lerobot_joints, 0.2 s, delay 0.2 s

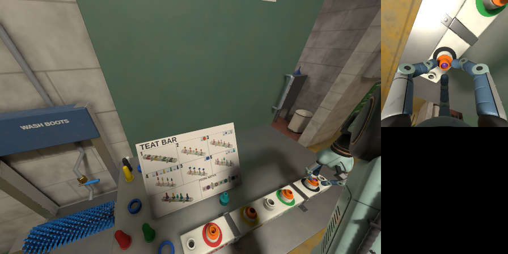R joints 68 13 102 13 62 -79, 179 -419 109, 0 0 -100, 100 8 0, 33, tips 0 -24 146, 21 12 146, -22 12 146. Torso joints 127. Base. Camera 71 179 574, 77 -29 -56, -36 -93 0
{"j1.pos": 68.2, "j2.pos": 12.9, "j3.pos": 101.6, "j4.pos": 12.5, "j5.pos": 61.5, "j6.pos": -78.6, "grip.pos": 23, "thumb_x.pos": 0.0, "thumb_y.pos": -24.5, "thumb_z.pos": 146.0, "index_x.pos": 20.8, "index_y.pos": 12.0, "index_z.pos": 146.0, "middle_x.pos": -21.6, "middle_y.pos": 12.4, "middle_z.pos": 146.5, "t1.pos": 126.6, "forward.pos": 0.0, "left.pos": 0.0, "turn_left.pos": 0.0}

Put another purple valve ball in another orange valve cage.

{"j1.pos": 67.9, "j2.pos": 11.8, "j3.pos": 99.4, "j4.pos": 12.1, "j5.pos": 64.7, "j6.pos": -77.0, "grip.pos": 24, "thumb_x.pos": 0.0, "thumb_y.pos": -25.4, "thumb_z.pos": 147.0, "index_x.pos": 21.7, "index_y.pos": 13.0, "index_z.pos": 147.0, "middle_x.pos": -21.8, "middle_y.pos": 12.2, "middle_z.pos": 146.7, "t1.pos": 126.6, "forward.pos": -0.1, "left.pos": 0.0, "turn_left.pos": 0.0}
